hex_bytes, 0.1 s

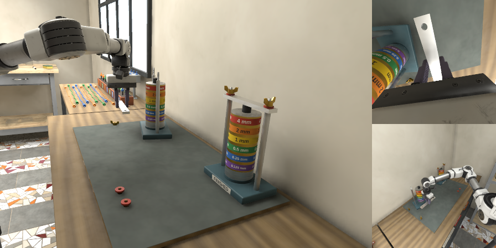R -249 266 1051, 0 100 0, -92 0 -39, 27. Base. Camera 1264, 2 30 95, 100 -5 0

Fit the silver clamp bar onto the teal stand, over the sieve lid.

80A7706F28037FF83AFF6800800800
